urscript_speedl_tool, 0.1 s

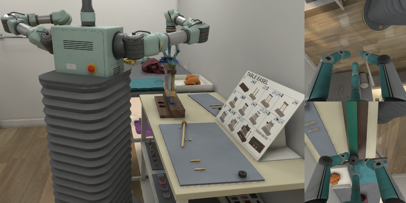R 113 269 1588, 0 100 0, -88 0 48, 20, tips 0 -24 147, 0 14 140, -12 9 145. L -522 290 1608, 0 100 0, 44 0 -90, 29, tips 0 22 147, 19 -11 147, -20 -11 147. Base. Camera 571, 1 33 94, 100 -2 0

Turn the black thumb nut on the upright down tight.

speedl(in_tool([-0.003, 0.005, -0.002, -0.07, 0.01, 0.96]), a=5) # right
rq_move(247) # right
set_thumb([0.000, 0.000, 0.000]) # right
set_index([0.014, -0.012, 0.011]) # right
set_middle([0.000, 0.000, 0.000]) # right
speedl(in_tool([0.000, 0.000, 0.000, 0.00, 0.00, 0.00]), a=5) # left
rq_move(203) # left
set_thumb([0.000, 0.000, 0.000]) # left
set_index([0.000, 0.000, 0.000]) # left
set_middle([0.000, 0.000, 0.000]) # left
set_base([0.000, 0.000, 0.00])
